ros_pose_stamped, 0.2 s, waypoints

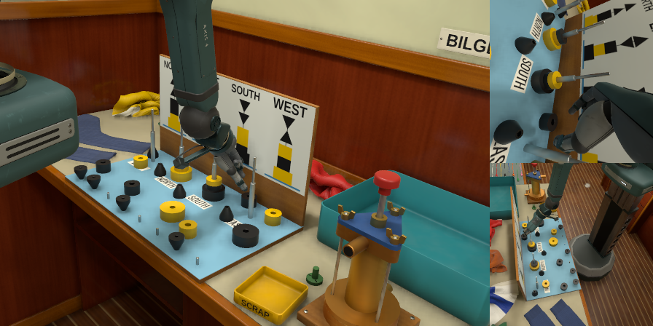R 651 -73 907, 27 -47 -84, 87 49 1, 29, tips 15 16 124, 15 77 126, 6 43 74. Camera -267 -483 1400, 83 37 -41, 43 -90 6
pose: {position: {x: 0.6506, y: -0.0733, z: 0.9072}, orientation: {x: 0.483, y: 0.829, z: -0.138, w: 0.245}}
gripper: {position: 0.0293}
thumb: {thumb_x: 0.0152, thumb_y: 0.0161, thumb_z: 0.1243}
index: {index_x: 0.0151, index_y: 0.0775, index_z: 0.1255}
middle: {middle_x: 0.0060, middle_y: 0.0434, middle_z: 0.0743}

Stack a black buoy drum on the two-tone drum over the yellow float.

pose: {position: {x: 0.6641, y: -0.0782, z: 0.8956}, orientation: {x: 0.446, y: 0.832, z: -0.153, w: 0.293}}
gripper: {position: 0.0292}
thumb: {thumb_x: 0.0149, thumb_y: 0.0159, thumb_z: 0.1244}
index: {index_x: 0.0152, index_y: 0.0772, index_z: 0.1255}
middle: {middle_x: 0.0060, middle_y: 0.0435, middle_z: 0.0744}
